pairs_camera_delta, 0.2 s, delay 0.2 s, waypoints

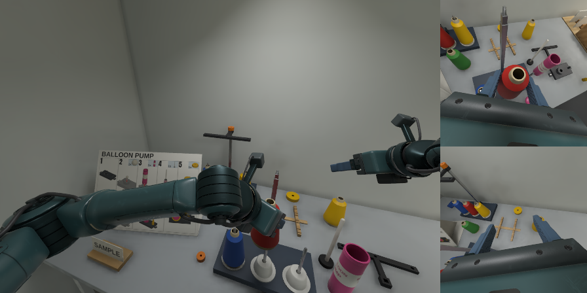R 358 57 462, -7 23 97, 100 -3 8, 80. L 111 159 392, 54 45 71, 65 31 -69, 53. Base. Head -5 24. Camera 558, 0 -91 -41

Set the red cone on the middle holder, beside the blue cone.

R: position x=+0 y=+0 z=+0 rotation rx=-0.1 ry=-0.5 rz=-0.4 | L: position x=+16 y=+43 z=+34 rotation rx=+0.7 ry=+0.7 rz=-0.9 grip=-10 | base forward=+0 left=+0 turn_left=+0.0
